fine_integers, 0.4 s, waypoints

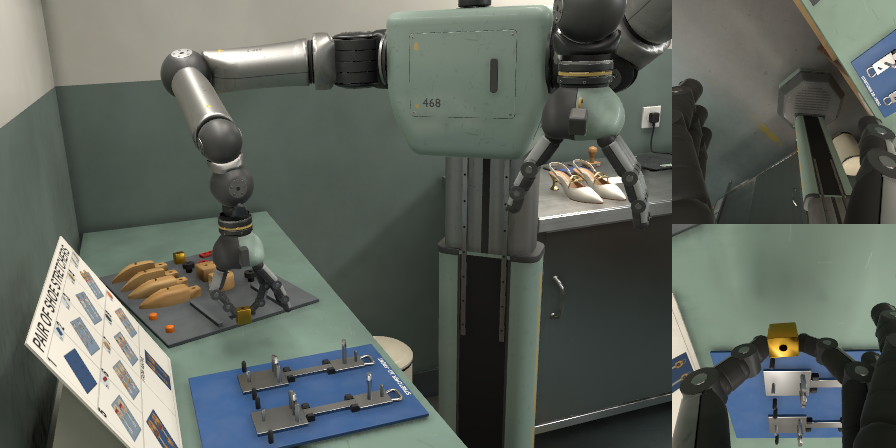R 421 -321 944, 0 0 -100, -75 66 0, 19, tips 0 -19 144, 23 78 145, 0 17 146, -23 78 145. L 498 255 1208, 0 0 -100, 0 -100 0, 126, tips 0 76 145, 23 -74 147, 0 -74 147, -23 -74 147. Base. Camera 1325 354 1429, -85 -45 -29, -45 89 -4
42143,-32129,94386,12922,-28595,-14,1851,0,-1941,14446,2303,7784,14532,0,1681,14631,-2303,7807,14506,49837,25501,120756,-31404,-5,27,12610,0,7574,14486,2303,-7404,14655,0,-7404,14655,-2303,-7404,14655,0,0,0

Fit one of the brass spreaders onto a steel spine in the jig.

50144,-25807,94386,12929,-28616,-7,394,0,118,13566,2303,7775,14540,0,-1361,13040,-2303,7797,14514,49812,25461,120771,-31418,-6,16,12610,0,7574,14486,2303,-7404,14655,0,-7404,14655,-2303,-7404,14655,6,5,4
